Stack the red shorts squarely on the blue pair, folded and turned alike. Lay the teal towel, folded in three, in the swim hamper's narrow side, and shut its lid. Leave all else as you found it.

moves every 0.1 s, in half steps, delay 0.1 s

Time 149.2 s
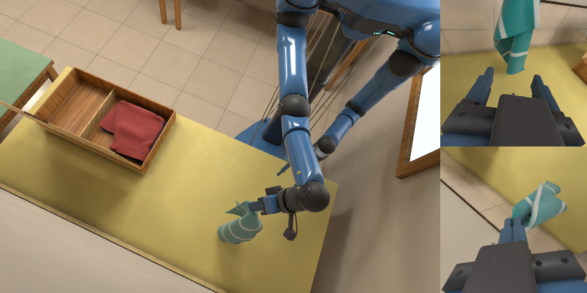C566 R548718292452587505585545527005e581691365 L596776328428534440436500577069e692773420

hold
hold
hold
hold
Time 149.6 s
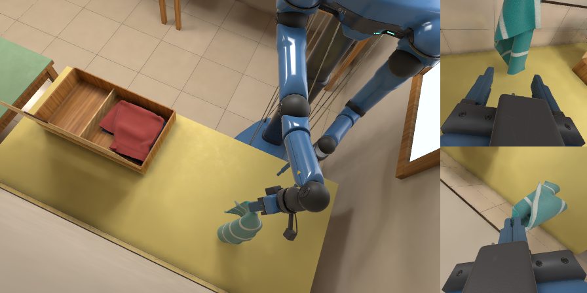C566 R548718292452587505585545527005e581691365 L596776328428534440436500577069e692773420

hold
hold
hold
hold
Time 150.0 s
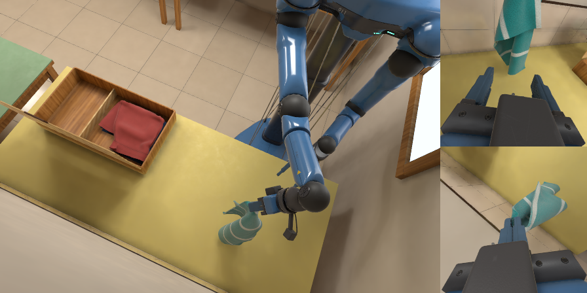C566 R548718292452587505585545527005e581691365 L596776328428534440436500577069e692773420

hold
hold
hold
hold
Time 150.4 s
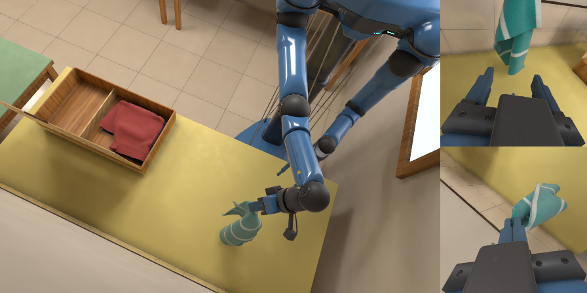C566 R548718292452587505585545527005e581691365 L596776328428534440436500577069e692773420

hold
hold
hold
hold
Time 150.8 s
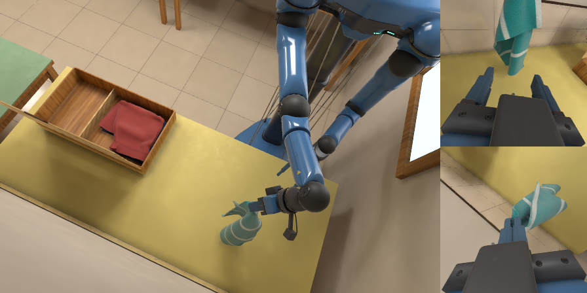C566 R548718292452587505585545527005e581691365 L596776328428534440436500577069e692773420

hold
hold
hold
hold
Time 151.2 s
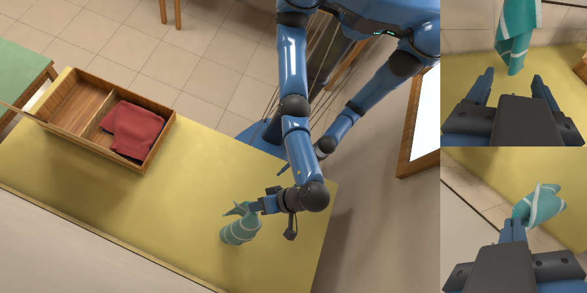C566 R548718292452587505585545527005e581691365 L596776328428534440436500577069e692773420

hold
hold
hold
hold
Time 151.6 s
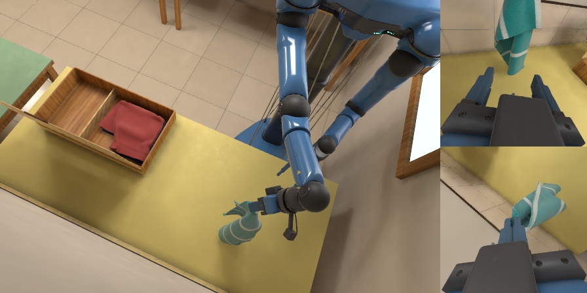C566 R548718292452587505585545527005e581691365 L596776328428534440436500577069e692773420

hold
hold
hold
hold
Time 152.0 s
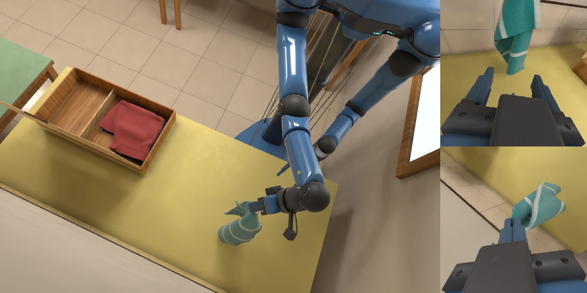C566 R548718292452587505585545527005e581691365 L596776328428534440436500577069e692773420

hold
L484498496500492500500
L469494493500484500500
L453492489500478500500
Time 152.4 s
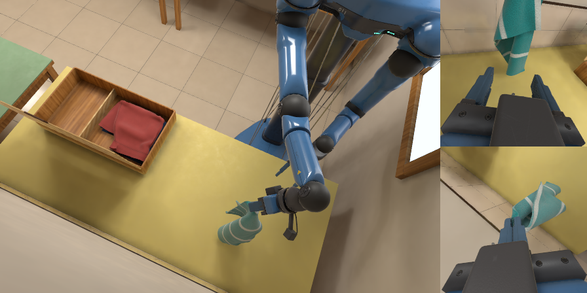C566 R548718292452587505585545527005e581691365 L593776327430534437433500574069e691774419

L444490484498474499500
L440488484498472499500
L440486484499472502500
L442486485499470502500
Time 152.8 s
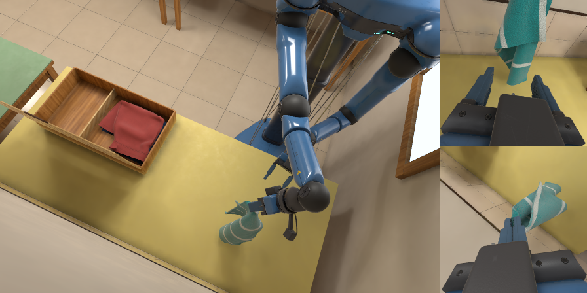C566 R548718292452587505585545527005e581691365 L581774324444533424419500559069e681774411

L443486486500470500500
L443486488498472499500
L441488487498472499500
L441488487500472500500
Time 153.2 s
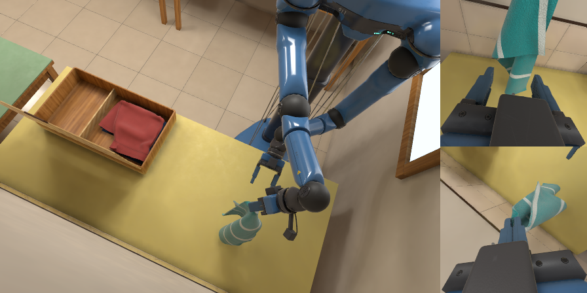C566 R548718292452587505585545527005e581691365 L567771321463532413408500539069e663771404

L441488487499472502500
L443488488499472502500
L445488488500472500500
L456488493500478500500
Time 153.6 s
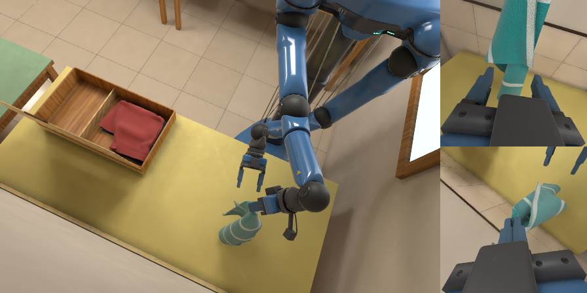C566 R548718292452587505585545527005e581691365 L554769318483531407402500518069e642762399

L472492496500486500500
L488496498
hold
L502500501500500500500
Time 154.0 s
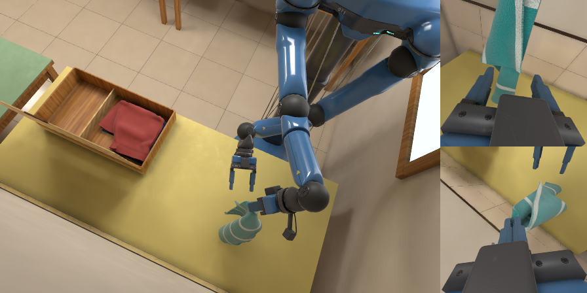C566 R548718292452587505585545527005e581691365 L549767317492531405400500509069e630753396

hold
hold
L499500502
hold
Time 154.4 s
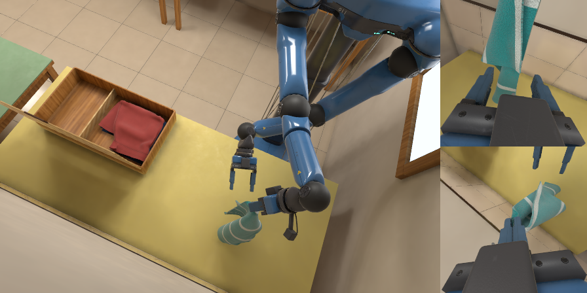C566 R548718292452587505585545527005e581691365 L549767317492531405400500508069e630753396

hold
hold
hold
hold
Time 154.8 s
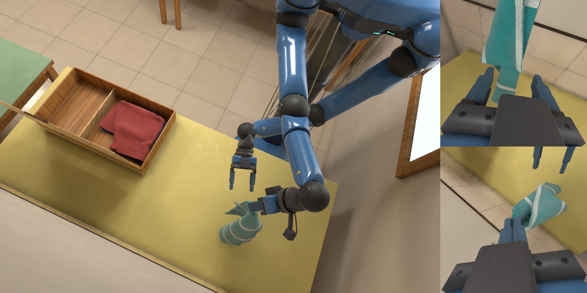C566 R548718292452587505585545527005e581691365 L549767317492531405400500508069e630753396

hold
hold
hold
hold
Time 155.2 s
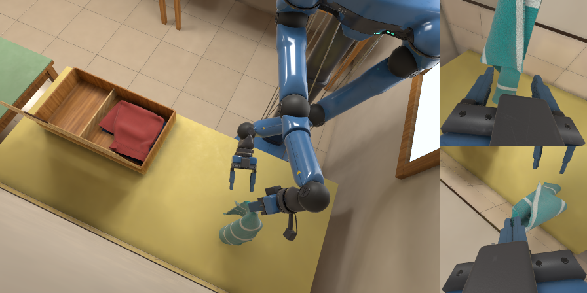C566 R548718292452587505585545527005e581691365 L549767317492531405400500508069e630753396

hold
hold
hold
hold
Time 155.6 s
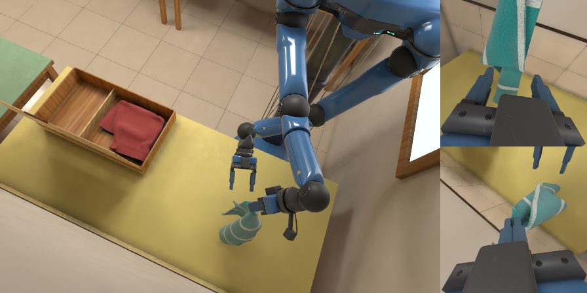C566 R548718292452587505585545527005e581691365 L549767317492531405400500508069e630753396

hold
hold
hold
hold
L497502490
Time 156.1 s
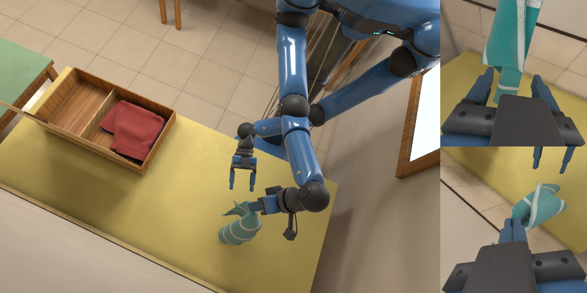C566 R548718292452587505585545527005e581691365 L549767317492531405400500508069e630753396

L495506479
L493508468
L491508461
L490510458
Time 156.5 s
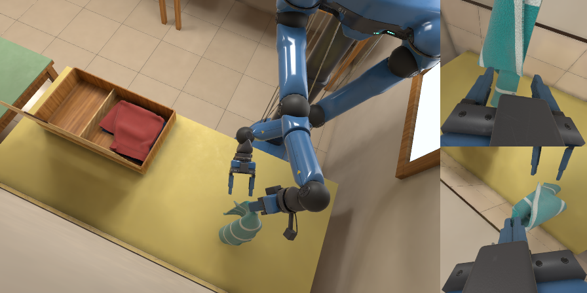C566 R548718292452587505585545527005e581691365 L547769311492531405400500508069e628750394

L489510460
L492508469
L494504481
L499502491
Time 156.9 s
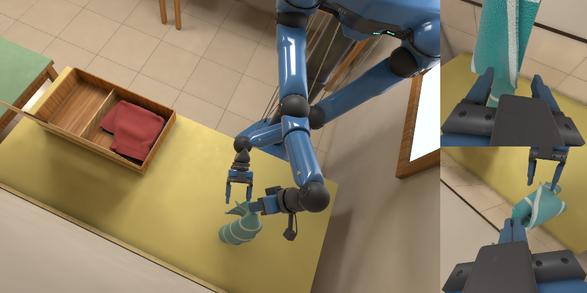C566 R548718292452587505585545527005e581691365 L545771303492531405400500508069e624745389

L501500498
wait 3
L500500500500500500475
hold
hold
